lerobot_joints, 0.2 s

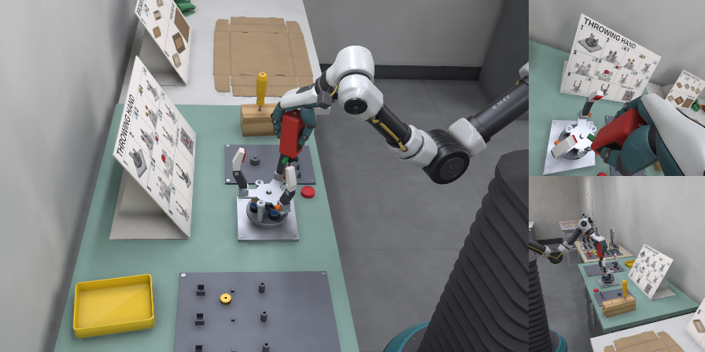R joints 46 -5 89 -28 -102 30, 586 -265 274, 3 1 -100, 76 -65 1, 35, tips 19 22 124, 20 73 126, 4 72 125, -12 68 121, -27 68 109. Torso joints 398. Base. Camera 916 667 1013, -21 -72 -66, -97 23 6
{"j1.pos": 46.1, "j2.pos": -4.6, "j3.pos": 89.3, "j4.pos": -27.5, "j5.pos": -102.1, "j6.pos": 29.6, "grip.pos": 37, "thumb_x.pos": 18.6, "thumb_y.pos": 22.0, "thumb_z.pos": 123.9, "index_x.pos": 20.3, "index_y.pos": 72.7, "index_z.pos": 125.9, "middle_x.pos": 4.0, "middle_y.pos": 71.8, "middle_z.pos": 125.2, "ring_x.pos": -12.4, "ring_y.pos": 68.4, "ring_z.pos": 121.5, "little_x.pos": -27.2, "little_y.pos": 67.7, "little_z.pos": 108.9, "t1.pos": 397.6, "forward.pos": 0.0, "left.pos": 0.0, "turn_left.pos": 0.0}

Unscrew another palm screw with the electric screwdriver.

{"j1.pos": 45.5, "j2.pos": -4.4, "j3.pos": 89.4, "j4.pos": -27.3, "j5.pos": -101.6, "j6.pos": 29.9, "grip.pos": 21, "thumb_x.pos": 19.3, "thumb_y.pos": 62.1, "thumb_z.pos": 107.3, "index_x.pos": 20.3, "index_y.pos": 48.3, "index_z.pos": 118.5, "middle_x.pos": 4.9, "middle_y.pos": 59.8, "middle_z.pos": 121.4, "ring_x.pos": -11.7, "ring_y.pos": 63.4, "ring_z.pos": 120.4, "little_x.pos": -27.1, "little_y.pos": 67.5, "little_z.pos": 108.9, "t1.pos": 397.6, "forward.pos": 0.1, "left.pos": -0.1, "turn_left.pos": 0.0}
